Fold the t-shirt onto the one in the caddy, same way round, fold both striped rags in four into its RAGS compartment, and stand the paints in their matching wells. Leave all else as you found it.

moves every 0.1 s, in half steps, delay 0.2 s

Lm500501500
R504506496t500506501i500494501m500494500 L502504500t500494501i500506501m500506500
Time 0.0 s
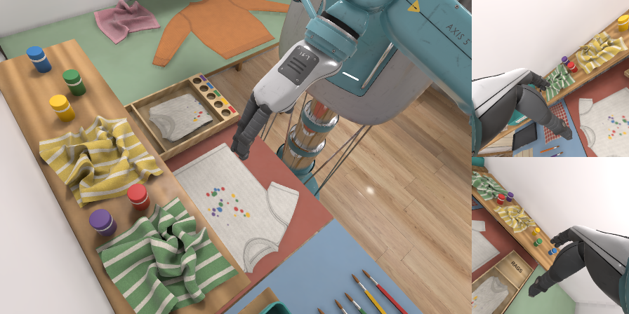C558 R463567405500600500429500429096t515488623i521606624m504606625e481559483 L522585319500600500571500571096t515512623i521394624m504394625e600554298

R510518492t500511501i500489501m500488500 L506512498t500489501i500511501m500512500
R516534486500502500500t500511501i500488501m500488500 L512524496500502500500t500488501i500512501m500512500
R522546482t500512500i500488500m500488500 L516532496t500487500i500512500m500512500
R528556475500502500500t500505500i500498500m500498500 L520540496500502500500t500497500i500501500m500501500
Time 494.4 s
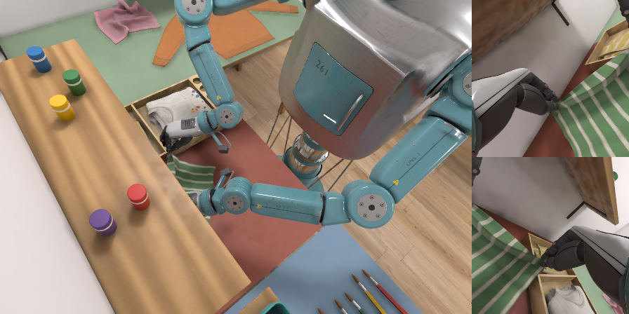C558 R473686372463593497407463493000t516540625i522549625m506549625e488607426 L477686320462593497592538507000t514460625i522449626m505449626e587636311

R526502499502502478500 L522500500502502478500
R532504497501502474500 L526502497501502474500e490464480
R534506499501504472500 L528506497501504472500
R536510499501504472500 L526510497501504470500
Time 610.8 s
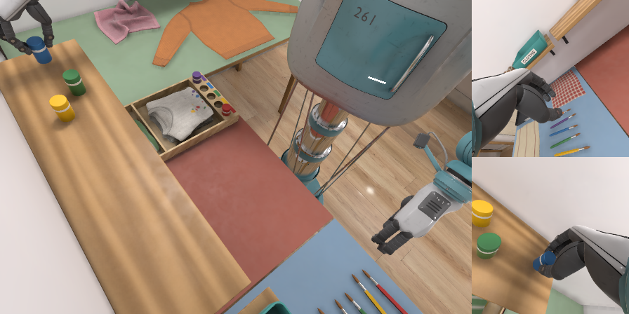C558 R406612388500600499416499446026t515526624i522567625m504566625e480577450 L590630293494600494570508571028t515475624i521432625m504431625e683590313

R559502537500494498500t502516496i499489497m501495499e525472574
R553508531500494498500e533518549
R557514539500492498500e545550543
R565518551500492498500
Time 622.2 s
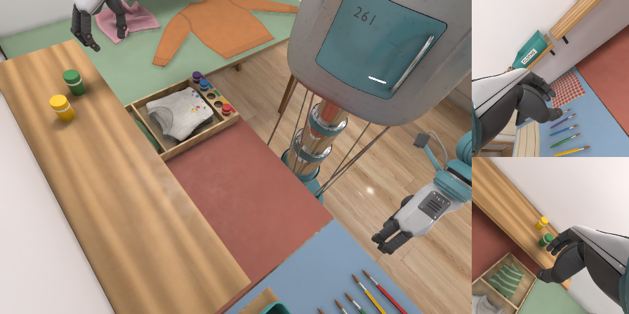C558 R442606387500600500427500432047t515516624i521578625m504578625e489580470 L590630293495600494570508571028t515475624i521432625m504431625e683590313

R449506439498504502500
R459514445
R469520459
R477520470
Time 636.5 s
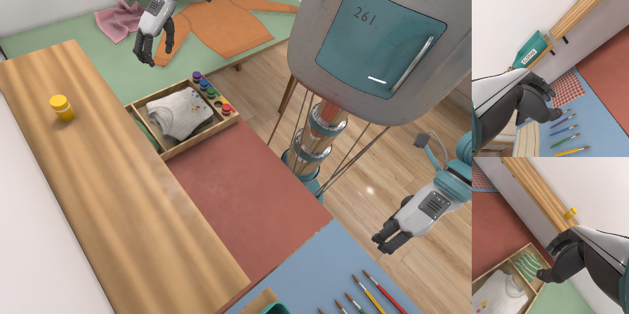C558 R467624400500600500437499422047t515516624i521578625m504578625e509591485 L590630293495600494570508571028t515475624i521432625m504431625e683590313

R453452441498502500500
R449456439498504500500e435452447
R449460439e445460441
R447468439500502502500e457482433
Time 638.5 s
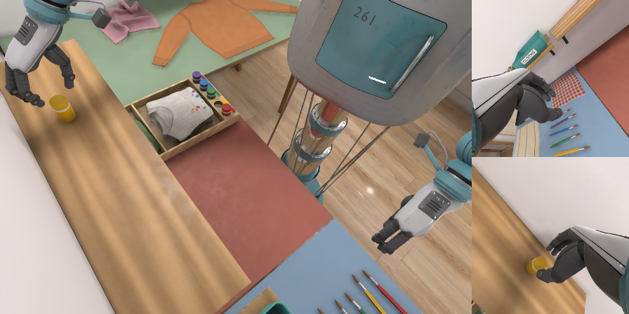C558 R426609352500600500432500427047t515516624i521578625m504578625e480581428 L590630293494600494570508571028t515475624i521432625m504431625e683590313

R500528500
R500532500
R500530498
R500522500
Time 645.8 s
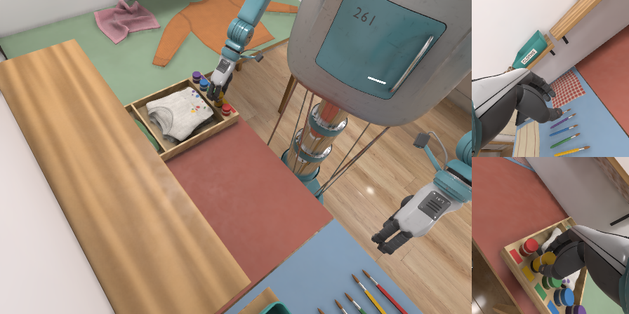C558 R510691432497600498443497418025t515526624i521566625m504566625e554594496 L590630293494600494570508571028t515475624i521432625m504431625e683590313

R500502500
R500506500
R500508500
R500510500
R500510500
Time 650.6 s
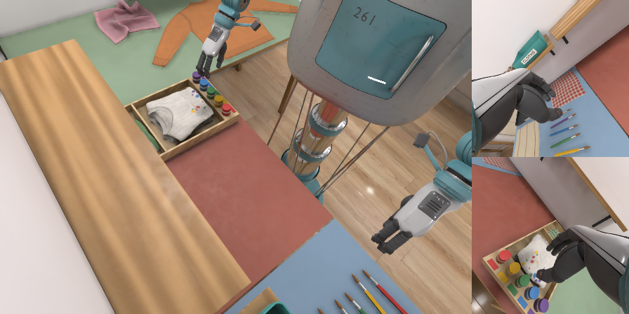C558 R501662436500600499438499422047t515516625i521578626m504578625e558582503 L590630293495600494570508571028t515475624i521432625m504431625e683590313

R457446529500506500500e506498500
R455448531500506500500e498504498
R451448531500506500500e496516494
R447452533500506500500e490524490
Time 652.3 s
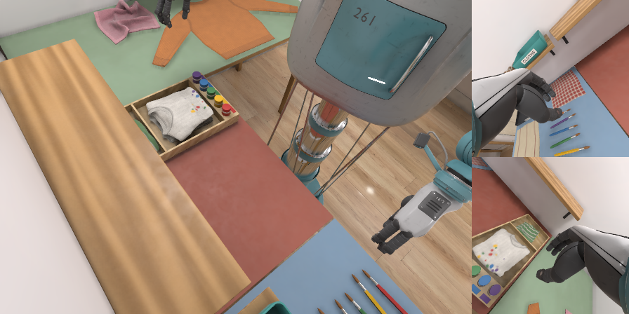C558 R473634454500600499430499429048t515516625i521578626m504578625e555595496 L590630293494600494570508571029t515475624i521431625m504431625e683590313

Rt500485501i500517500m501517500 Lt500518500i500483500m500482500
Rt500484498i500512499m501516499 Lt500517500i500485500m500482500
Ri500508498 Lt500516500i500483499m500483500
Ri500504499m500506500 Lt500514499i500487499m500487500
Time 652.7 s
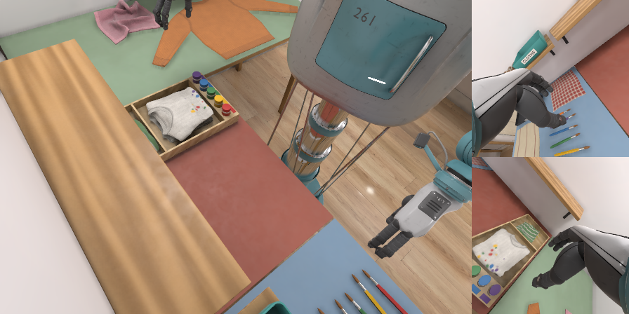C558 R473634454500600499430499429083t515499625i521597626m504596626e555594496 L590630293494600494570508571066t515493625i521412626m504412625e683590313

hold
hold
hold
hold
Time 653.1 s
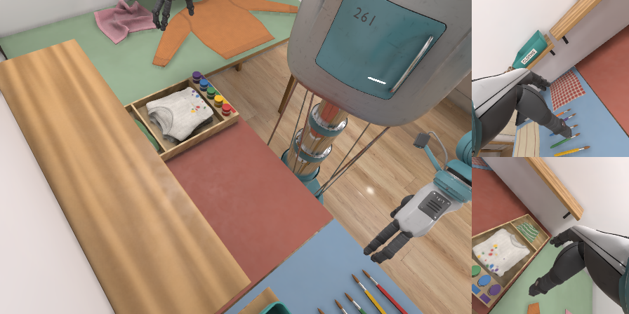C558 R473634454500600499430500429096t515489623i521604625m504607625e555594496 L590630293494600494570508571096t515511623i521396625m504394626e683590313

hold
hold
hold
hold
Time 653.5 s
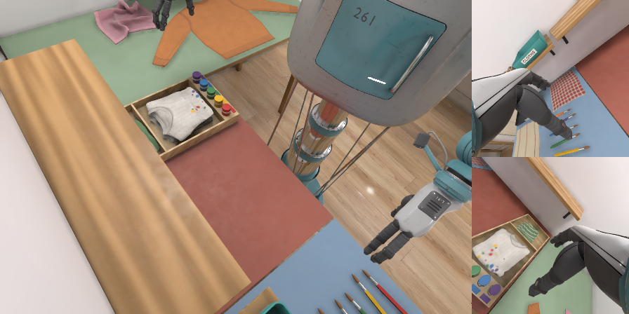C558 R473634454500600499430500429096t515488623i521606624m504607626e555594496 L590630293494600494570508571096t515512623i521396625m504394626e683590313

hold
hold
hold
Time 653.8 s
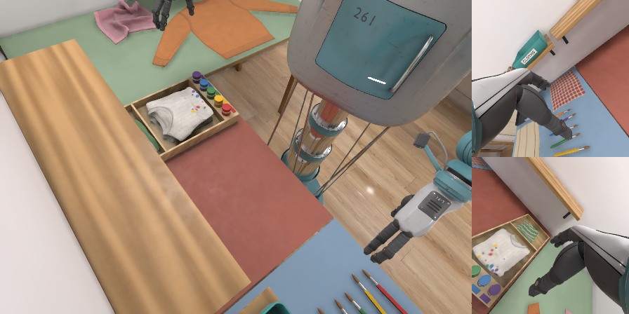C558 R473634454500600499430500429096t515488623i521606624m504607626e555594496 L590630293494600494570508571096t515512623i521396625m504394625e683590313

hold
hold
hold
hold
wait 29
done
